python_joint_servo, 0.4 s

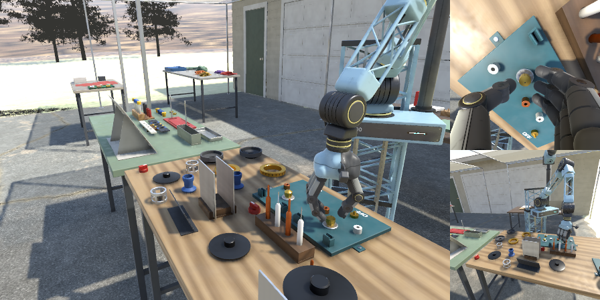R joints -16 39 -34 114 35 38 40, 647 -120 925, 0 0 -100, 16 -99 0, 32, tips 0 -28 176, 30 26 178, 0 27 178, -30 26 178. Torso joints 534. Base. Camera 1430 -121 1362, -88 -34 -33, -36 93 -3
arm.servo_j([-0.273, 0.675, -0.601, 1.983, 0.609, 0.665, 0.691])
arm.gripper.move(0.032)
arm.move_thumb(0.000, -0.028, 0.176)
arm.move_index(0.030, 0.026, 0.178)
arm.move_middle(0.000, 0.027, 0.178)
arm.move_ring(-0.030, 0.026, 0.178)
torso.move(0.534)
base.move(0.000, 0.000, 0.000)

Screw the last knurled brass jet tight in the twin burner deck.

arm.servo_j([-0.249, 0.704, -0.570, 1.984, 0.630, 0.632, 0.665])
